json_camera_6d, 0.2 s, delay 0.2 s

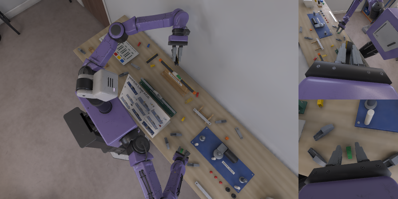R 242 370 1232, 31 -30 90, 88 44 -16, 42. L 151 -222 932, -3 96 26, -99 0 -13, 19. Base. Camera 2102, -1 -31 -95
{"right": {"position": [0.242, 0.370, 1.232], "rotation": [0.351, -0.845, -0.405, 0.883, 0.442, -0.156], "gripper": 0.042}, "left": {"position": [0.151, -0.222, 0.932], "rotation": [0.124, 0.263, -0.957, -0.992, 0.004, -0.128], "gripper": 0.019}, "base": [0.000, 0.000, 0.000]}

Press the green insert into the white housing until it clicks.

{"right": {"position": [0.241, 0.372, 1.236], "rotation": [0.353, -0.845, -0.403, 0.883, 0.443, -0.157], "gripper": 0.042}, "left": {"position": [0.151, -0.223, 0.932], "rotation": [0.124, 0.262, -0.957, -0.992, 0.004, -0.127], "gripper": 0.000}, "base": [0.000, 0.000, 0.000]}
